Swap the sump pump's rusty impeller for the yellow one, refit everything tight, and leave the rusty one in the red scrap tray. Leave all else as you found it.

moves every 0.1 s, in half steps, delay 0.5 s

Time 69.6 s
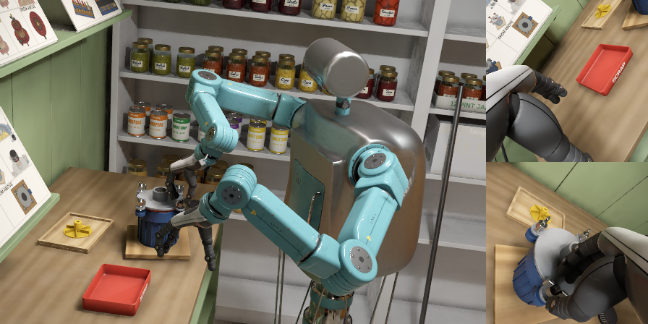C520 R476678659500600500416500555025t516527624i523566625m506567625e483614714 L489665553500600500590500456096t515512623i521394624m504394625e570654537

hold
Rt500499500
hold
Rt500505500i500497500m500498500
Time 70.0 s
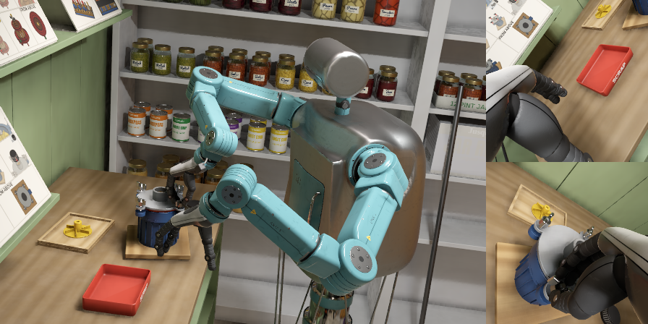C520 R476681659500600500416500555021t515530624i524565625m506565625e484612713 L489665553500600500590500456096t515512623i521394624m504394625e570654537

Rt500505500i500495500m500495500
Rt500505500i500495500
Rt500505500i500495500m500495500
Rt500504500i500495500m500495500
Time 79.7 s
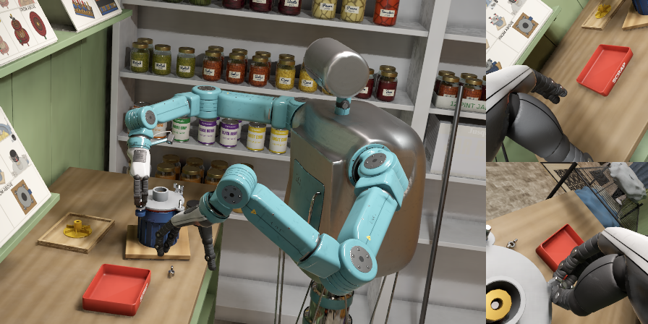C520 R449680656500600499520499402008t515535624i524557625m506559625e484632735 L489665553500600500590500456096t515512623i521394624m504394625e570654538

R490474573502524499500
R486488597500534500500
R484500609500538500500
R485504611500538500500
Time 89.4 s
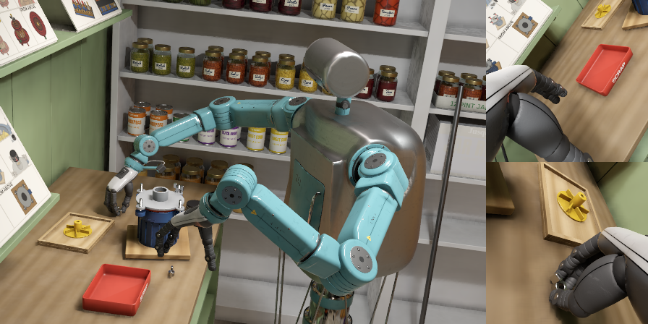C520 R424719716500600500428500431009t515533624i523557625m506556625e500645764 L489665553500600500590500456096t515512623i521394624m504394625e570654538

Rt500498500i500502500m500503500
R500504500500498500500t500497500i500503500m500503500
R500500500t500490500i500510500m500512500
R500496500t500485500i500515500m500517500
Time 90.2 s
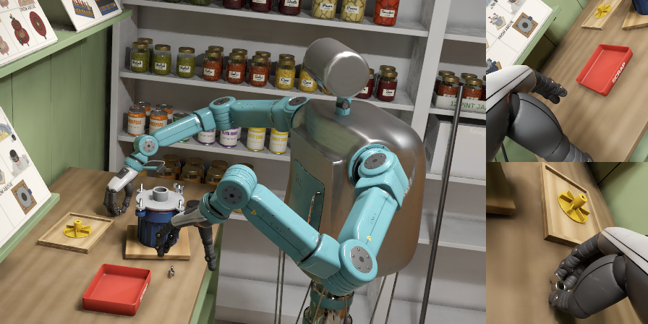C520 R424719716500600500429500429017t515530624i524562625m506561625e500646763 L489665553500600500590500456096t515512623i521394624m504394625e570654538

R517400489500494500500t500503500
R529398483500494500500
R545404473500496500500
R559414466500496500500
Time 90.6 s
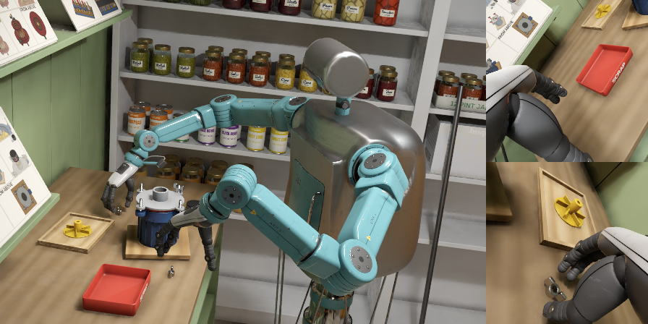C520 R424711716500600500430500429040t515518624i524573625m506573625e501642766 L489665553500600500590500456096t515512623i521394624m504394625e570654538

R570426458499494498500
R578438451501494497500e519474520
R586450448501494497500
R589462446499494498500
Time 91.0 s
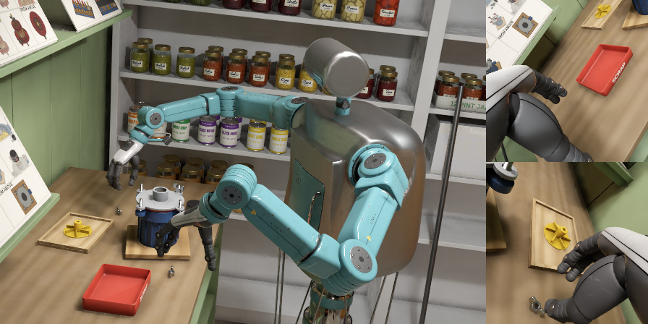C520 R430690712499600500432499427036t515521624i524572625m506572625e505635771 L489665553500600500590500456096t515512623i521394624m504394625e570654538

R593472444499494498500
R593478444499494498500
R587484447
R573490454500496500500
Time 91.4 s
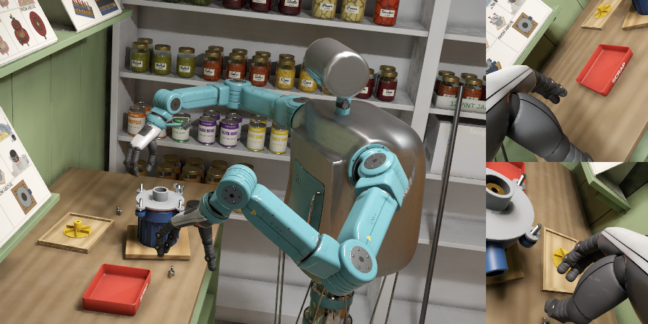C520 R444677704499600500435500424036t515521624i524572625m506572625e508631775 L489665553500600500590500456096t515512623i521394624m504394625e570654538

R551494467500496500500
R524498486
hold
hold
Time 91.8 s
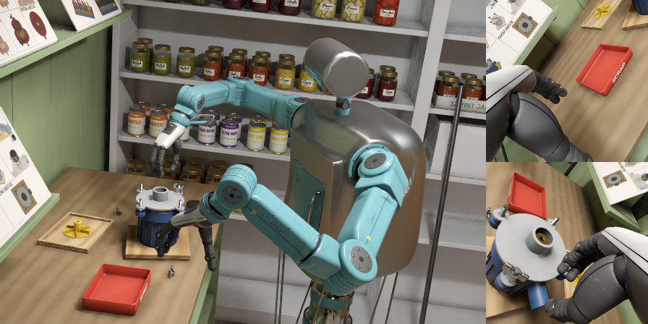C520 R466671690500600500438500422036t515521624i524572625m506572625e509629776 L489665553500600500590500456096t515512623i521394624m504394625e570654538

hold
R500516500499490498500t500504500i500496500m500495500
R500532500500484500500
R498538501500488500500i500496500m500495500
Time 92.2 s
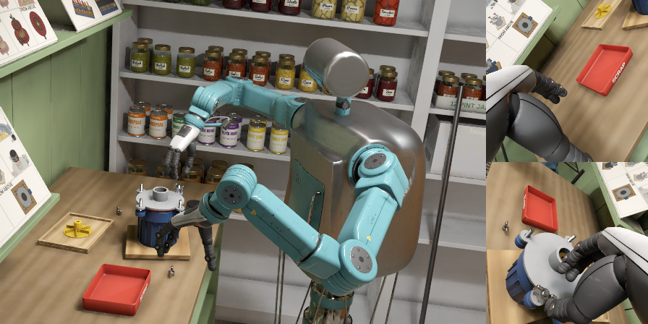C520 R472670686500600500439500421036t515521624i524572625m506572625e508629775 L489665553500600500590500456096t515512623i521394624m504394625e570654538

R498534501500494500500t500503500i500496500m500495500
R500530500t500503500i500496500m500495500
R502526499t500503500i500496500m500495500
R502516499t499503500i500496500m500495500
Rt499503500i500496500m500495500
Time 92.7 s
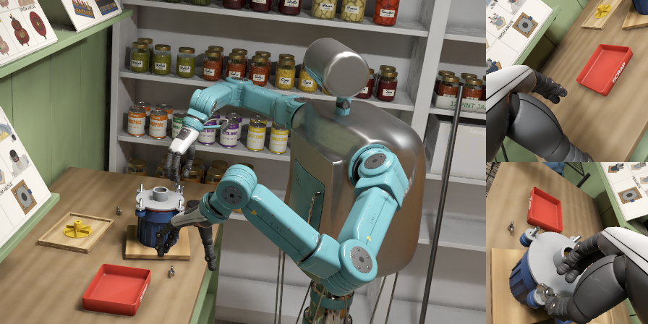C520 R472675686500600500445500417029t516524624i524569625m506568625e509630775 L489665553500600500590500456096t515512623i521394624m504394625e570654538

Rt500504500i500495500m500495500
Rt500504500i500495500m500497500
Rt500504500i500495500m500500499
Rt500504500i500499500m500501499
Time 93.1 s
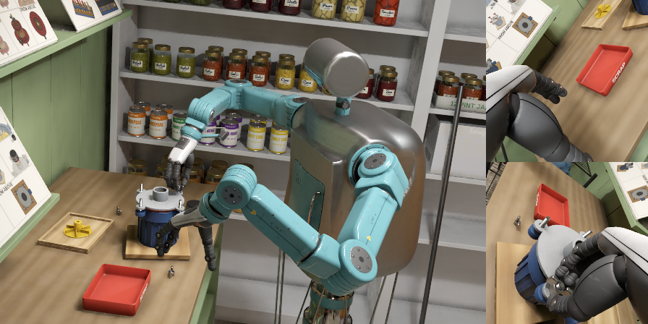C520 R472681686500600500446500416021t516527624i524564625m506562625e509632775 L489665553500600500590500456096t515512623i521394624m504394625e570654538

Rt500502501i500501500
Rt501504499i499496499m500495499
R500500500500494500500t501510497i499493498m500492498
R498500501500462500500t502514495i498490497m499490497
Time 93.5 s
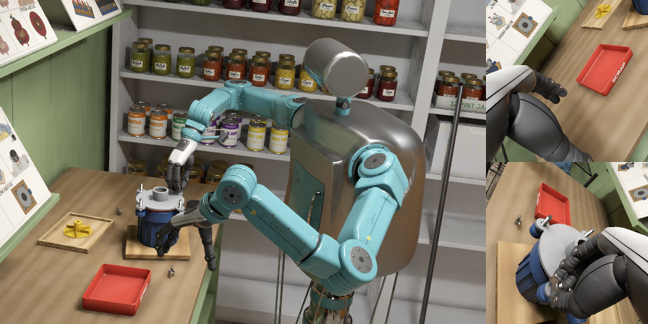C520 R472681686500600500446500416013t515531624i524560625m506559626e509632775 L489665553500600500590500456096t515512623i521394624m504394625e570654537

R500500500500430500500t501511496i498492497m499493497
R500500500500410500500t501509497i498493498m499494498e475498477
R500498500500402500500t501511496i499493497m500494497
R500492500500410500500t501513496i499492497m500493497
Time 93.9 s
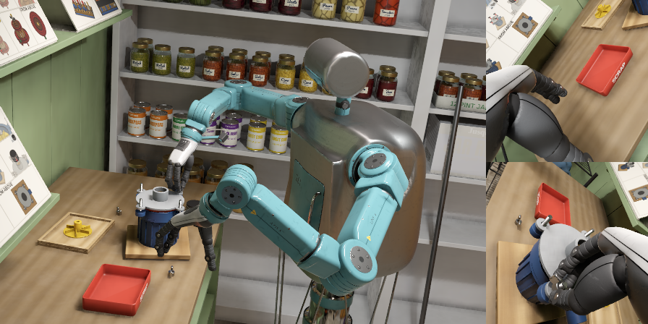C520 R472681686500600500446500416010t515533625i524559626m506559625e509632775 L489665553500600500590500456096t515512623i521394624m504394625e570654538

R500484500498442501500
R501476502500470500500m500494497
R501468502500480500500t501512496i498493498
R497468508500486500500t501509497i499495498m500496498
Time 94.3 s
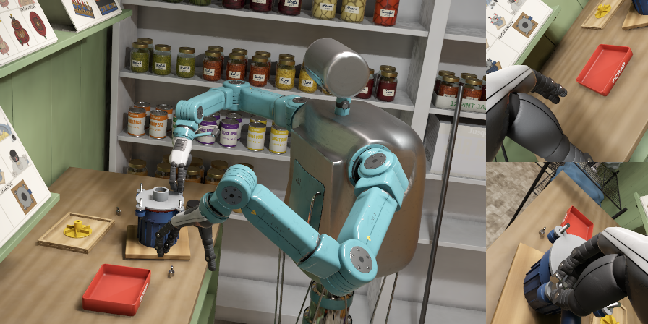C520 R472681686500600500486500401008t515534624i524558626m506557625e506632773 L489665553500600500590500456096t515512623i521394624m504394625e570654537

R489474528500506500500
R482488554502528499500
R475508575500542500500
R472528586500550500500
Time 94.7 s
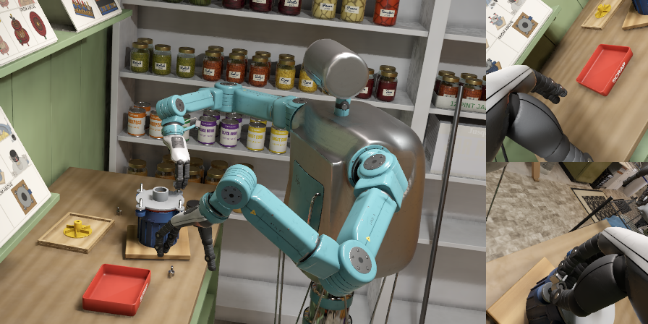C520 R472678686500600500532500405008t515534624i524557625m506557625e500633767 L489665553500600500590500456096t515512623i521394624m504394625e569654537

R471542589500552500500
R473552583500552500500
R475560578501550502500
R476568573503550501500t501511497i498494498
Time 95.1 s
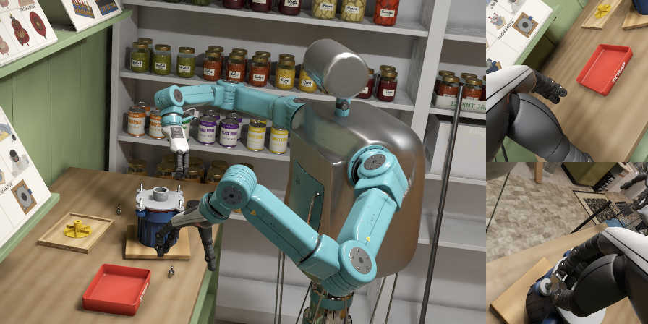C520 R470673692500600500529500404009t515534624i524557625m506557625e503631770 L489665553500600500590500456096t515512623i521394624m504394625e569654537

R480578562502550499500t502512496i498493498m500494498
R483586551500552500500t502514495m499494497
R488592538501552502500
R493592526501550502500i498492497
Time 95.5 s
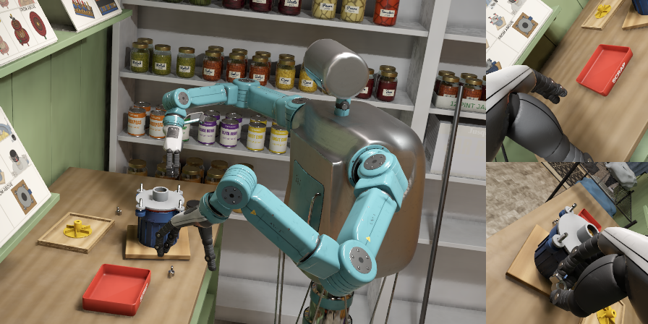C520 R464682712500600499487499401009t515534624i524557625m506557625e520631783 L489665553500600500590500456096t515512623i521394624m504394625e569654537

R496586513501544502500t501513496
R498572505501534502500
R500550500498518501500
R499530498
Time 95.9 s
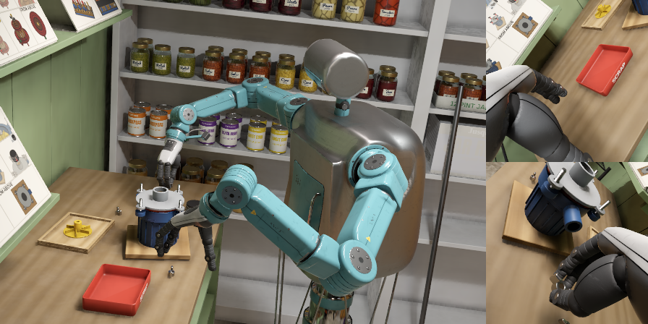C520 R460700725501600500451500413008t516534624i524558626m506557625e526632786 L489665553500600500590500456096t515512623i521394624m504394625e569654537

Rt500509497i499494498m501497499
R500504500
hold
hold
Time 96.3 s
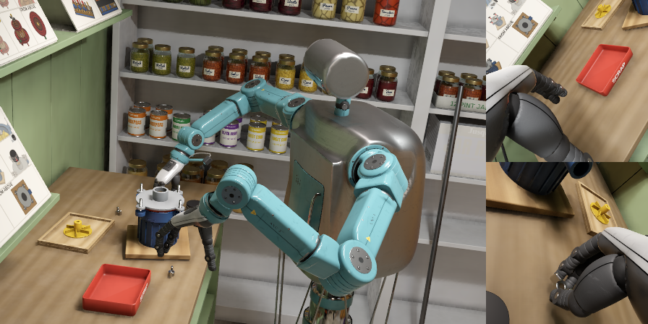C520 R459716728501600500429501430008t515534624i523558625m506556625e524634785 L489665553500600500590500456096t515512623i521394624m504394625e569654537

Rt500506499i500497499m500498499
R502502499502498499500t500501500i500499500m500499500
Rt500499500i500501500m500501500
R502502499500498500500t500499500i500502500m500502500
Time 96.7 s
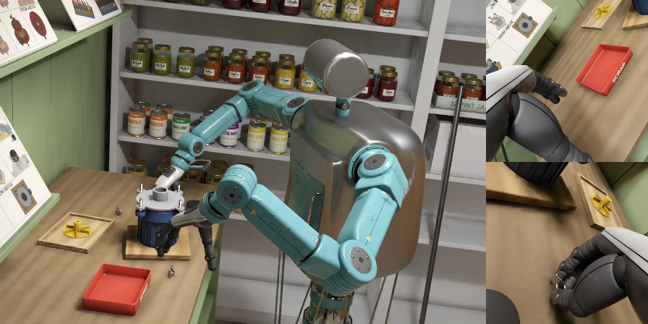C520 R459719728500600499428500431009t515533624i523557625m507557625e524635785 L489665553500600500590500456096t515512623i521394624m504394625e569654537

R500502500500498500500t500498500i500503500m500503500
R500502500500498500500t500498500i500503500m500503500
R500498500500498500500t500491500i500510500m500510500
R500490500t500484500i500518500m500516500
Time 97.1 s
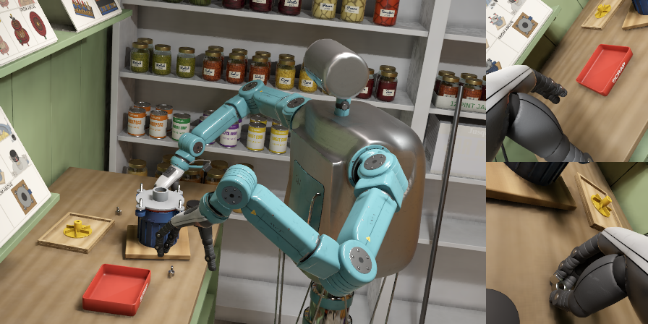C520 R459719728500600500428500430010t515533624i524558625m507557625e524635785 L489665553500600500590500456096t515512623i521394624m504394625e569654537

R499468498t501479500i500521500m500518500
R499444498500502500500t500481500i500518500m500518500
R499420494500510500500t500489500i500511500m500512500
R500404487500518500500t500496500
